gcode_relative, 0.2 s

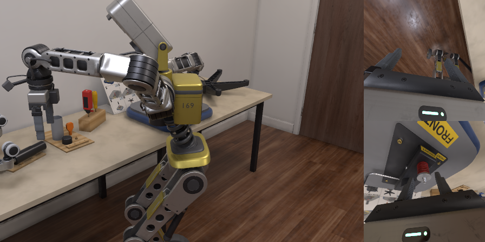R -121 -713 816, 47 0 -88, 0 100 0, 52. L 388 382 1086, 0 0 -100, 0 -100 0, 110. Base. Camera 107 1427 1528, -10 -92 -38, -99 10 2

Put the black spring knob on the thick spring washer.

T1 G91 G1 X1.8 Y0.4 Z15.2 A0.0 B0.0 C0.8 S52.2
